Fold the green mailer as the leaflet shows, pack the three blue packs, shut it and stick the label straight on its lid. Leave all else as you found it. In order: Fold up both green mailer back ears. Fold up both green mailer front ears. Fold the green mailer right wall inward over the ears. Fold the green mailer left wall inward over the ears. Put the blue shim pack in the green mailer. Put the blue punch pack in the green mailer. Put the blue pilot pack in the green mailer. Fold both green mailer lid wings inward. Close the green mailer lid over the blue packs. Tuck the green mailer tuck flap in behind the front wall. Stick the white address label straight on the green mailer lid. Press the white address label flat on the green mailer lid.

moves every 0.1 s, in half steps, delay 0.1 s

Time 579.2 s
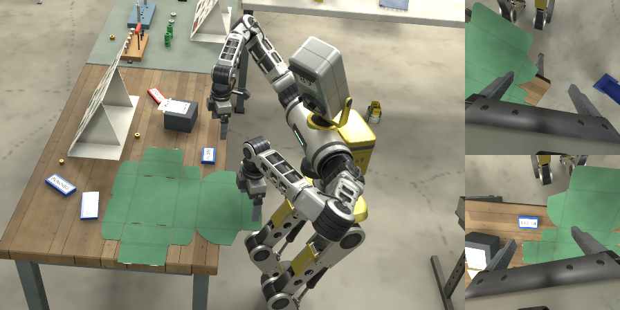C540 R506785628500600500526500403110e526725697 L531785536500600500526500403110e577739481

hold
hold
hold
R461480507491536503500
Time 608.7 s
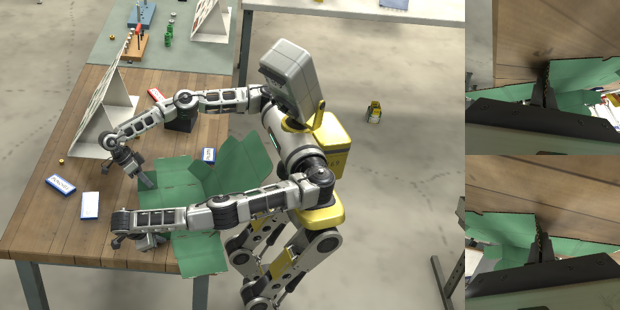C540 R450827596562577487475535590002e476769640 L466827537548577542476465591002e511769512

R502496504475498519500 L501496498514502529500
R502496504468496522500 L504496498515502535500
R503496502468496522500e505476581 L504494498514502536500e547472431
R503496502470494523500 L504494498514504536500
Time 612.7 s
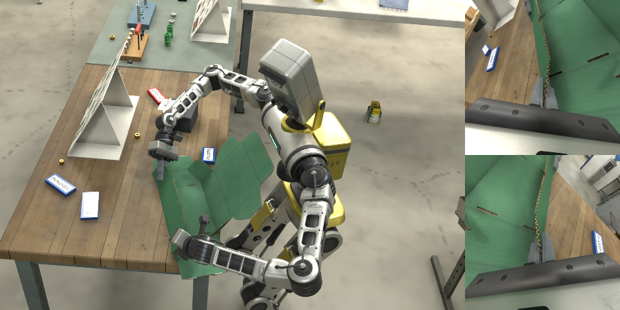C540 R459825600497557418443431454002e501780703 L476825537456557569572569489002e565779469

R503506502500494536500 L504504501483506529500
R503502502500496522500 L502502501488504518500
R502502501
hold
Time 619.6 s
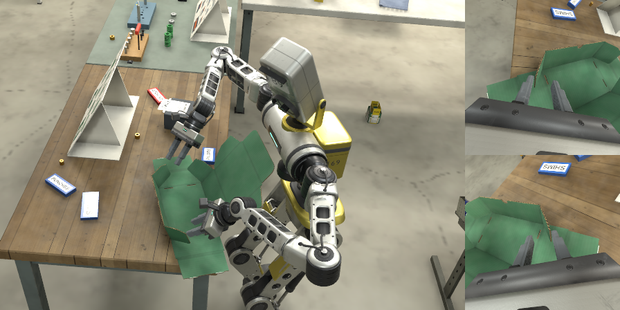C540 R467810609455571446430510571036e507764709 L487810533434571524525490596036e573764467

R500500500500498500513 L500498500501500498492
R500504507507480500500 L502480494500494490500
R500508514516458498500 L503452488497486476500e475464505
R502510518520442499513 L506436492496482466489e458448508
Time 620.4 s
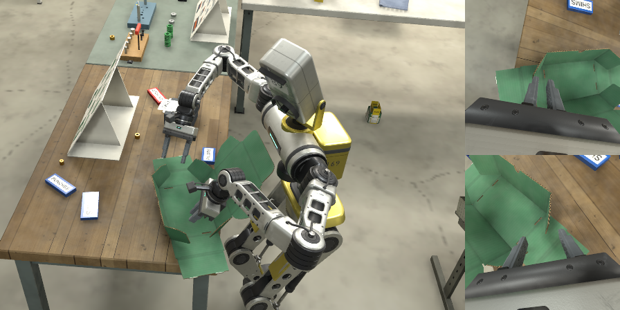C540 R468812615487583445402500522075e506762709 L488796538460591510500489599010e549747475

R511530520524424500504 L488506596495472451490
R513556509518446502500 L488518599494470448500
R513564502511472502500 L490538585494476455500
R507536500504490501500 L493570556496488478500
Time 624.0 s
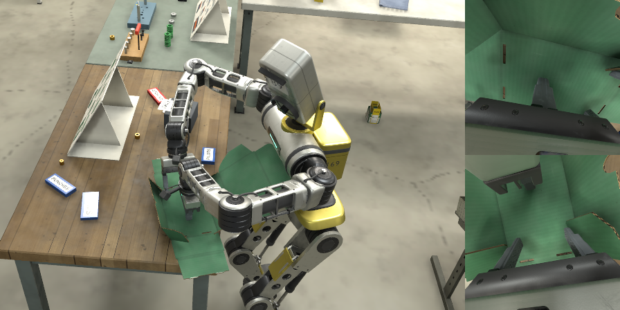C540 R477827590511591459404500473059e483762682 L485830563500600500473500596000e517757501

R500500500500500500490
R500500500500500500470
hold
hold
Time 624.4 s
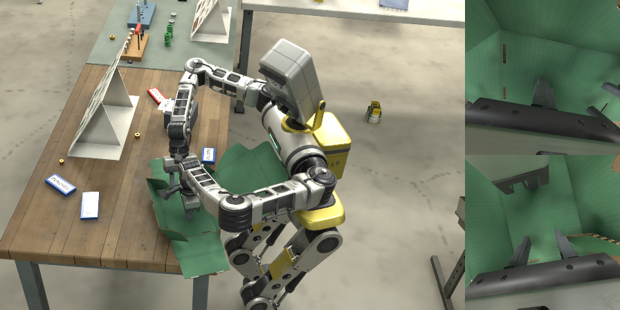C540 R477827590511591459404500473022e483762682 L484830563500600500473500596000e517757501

hold
R500494500
R498460506
R495424511
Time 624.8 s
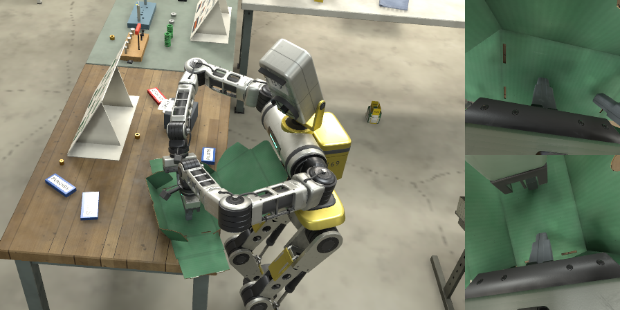C540 R477826590511591459404500473000e484761682 L484830563500600500473500596000e517757501

R494406515e514460519
R496406519500500500540e516458518
R494418534503500499540e521466526
R495436547508500503540e522474527
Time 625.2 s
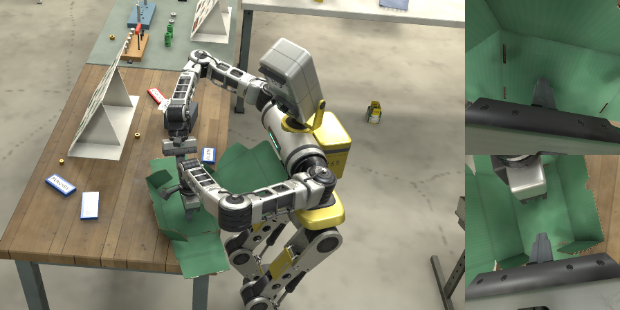C540 R476807594511591459404499473022e488753687 L484830563500600500473500596000e517757501

R499464540525500510540e507466500
R509490526543500519540e488454460
R514502515550502522532e481444436
R515504513549502521500
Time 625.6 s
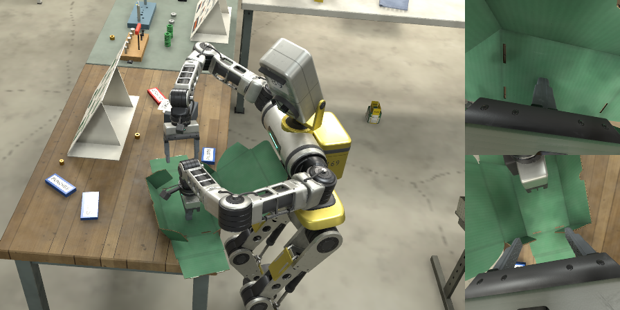C540 R477800601502598480404496473101e487744682 L484830563500600500473500596000e517757501

R509502508531502514500
R502500504
hold
hold
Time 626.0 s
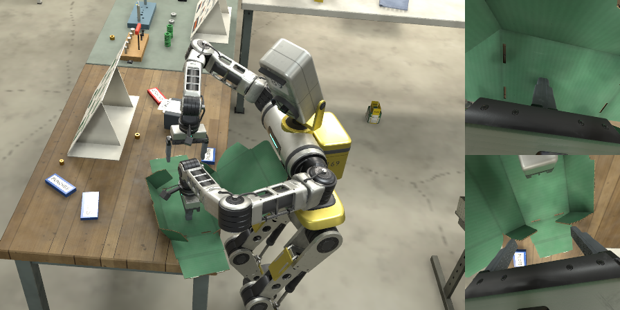C540 R479800603494600498404493474108e486740676 L484830563500600500473500596000e517757501

R504522508498496506500
R509540518498494511500
R509540516497496508500
R502530504498498503500
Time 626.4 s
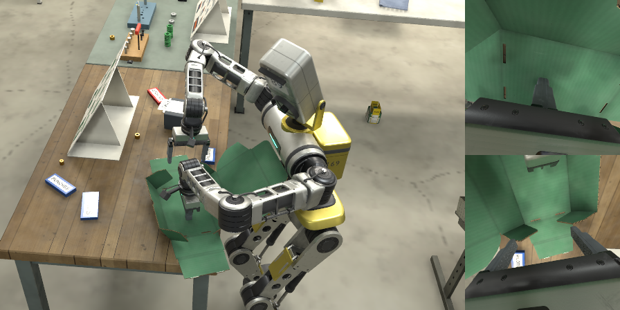C540 R480806606489599497405489471108e486742679 L484830563500600500473500596000e517757501

R491518496
R477510494
R470510491
R470510491
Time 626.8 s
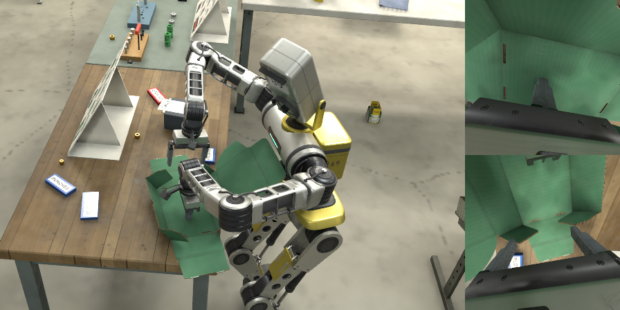C540 R478807605489599496405489471108e485744678 L484830563500600500473500596000e517757501

R471512490499500504500
R472514491
R483518493503500492500
R492524497506500480500
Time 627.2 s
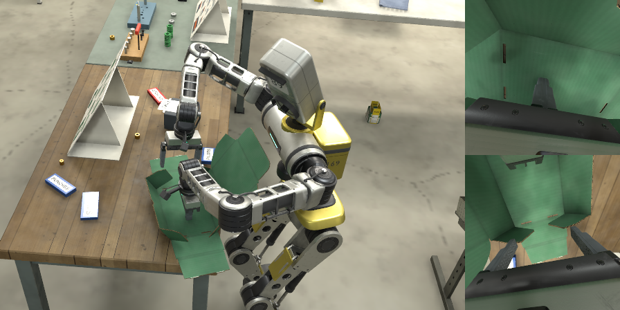C540 R472808603490599497405489471107e484745676 L485830563500600500473500596000e517757501

R498522499504500483500
R503518502502500494486
R506516502
R503514499502500501486
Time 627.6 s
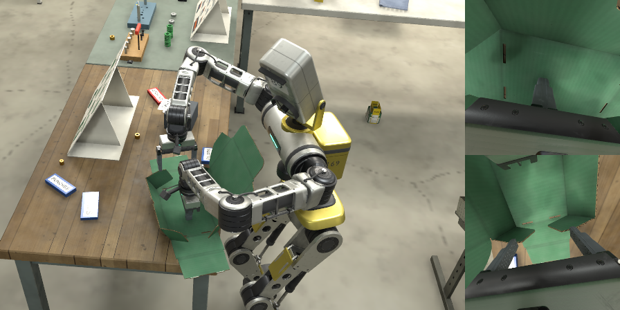C540 R472810603500600500405500470093e482746674 L485830563500600500473500596000e517757501

R504518498
R502516497500500500488
R502518497
R501516496500500500491
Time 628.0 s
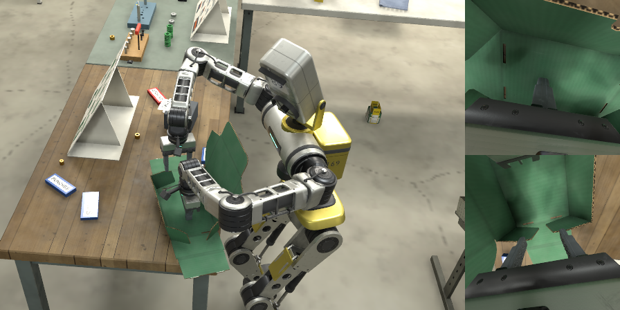C540 R472811603500600500405500470066e482747673 L485830563500600500473500596000e517757501

R502518497
R502516497500500500492e499498497
R502518497
R501516498500500500493
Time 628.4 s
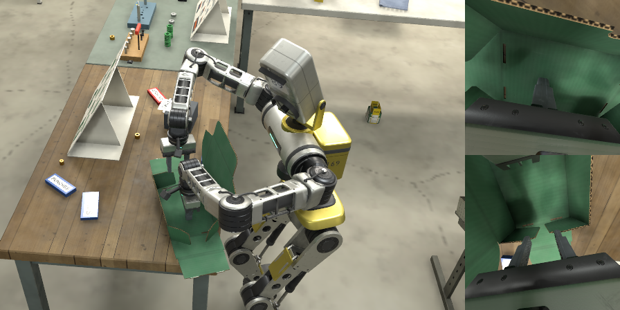C540 R472812602499600500405499470047e482746673 L485830563500600500473500596000e517757501

hold
hold
R502512501
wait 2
L497460493
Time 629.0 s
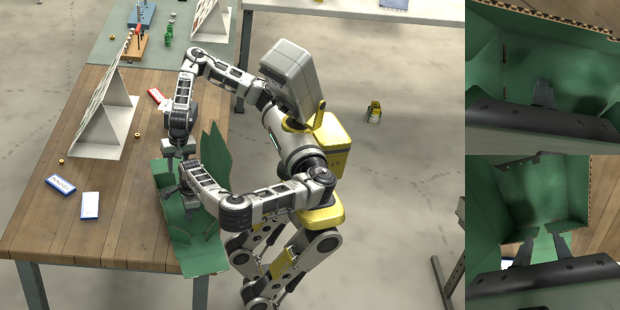C540 R473813602499600500405499470039e482746673 L485830563500600500473500596000e517757501

L495414487
L492388483
L495394479500504500510
L495418468504526508500
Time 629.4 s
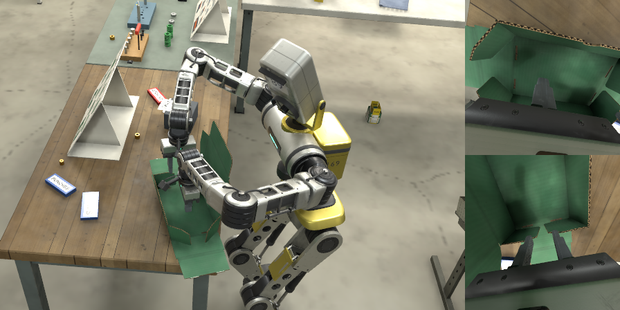C540 R473813602499600499405499470039e482746673 L484813560500600500473500596000e521748498

L500446454507550514512
L505472443511570520500e562506434
L507486440511582522513e574520427
L510492436512588525500e579534430
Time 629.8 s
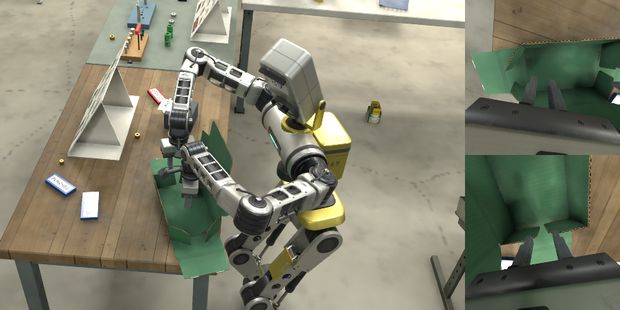C540 R473813602499600499405499470039e482746673 L484802550490599508513493599035e534748485

L511494437512588525513e586536435
L512494436512588525500
L516496438512588525512
L517504444513586523500
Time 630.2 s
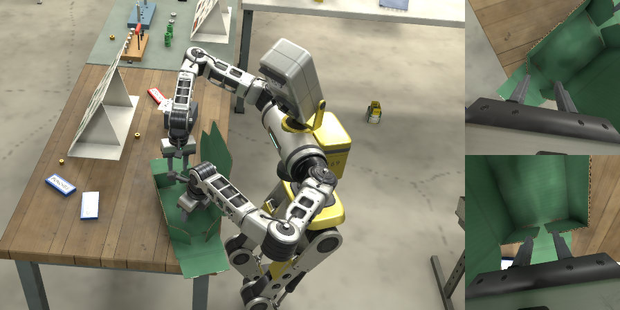C540 R473813602499600499405499470039e482746673 L487800535484594529577494563060e551756473

L519518450511578522500
L526550462507550514500
L533582476
L528602498500504500500
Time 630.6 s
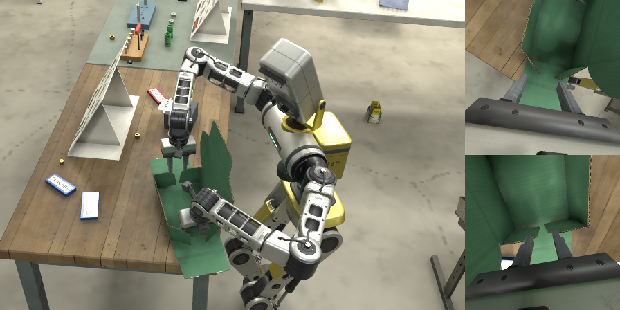C540 R473813602499600499405499470039e482746673 L492808527487590541595500531060e563764469

L516600518
L496562548e468514507
L480522571e441502515
L471502582e427496523
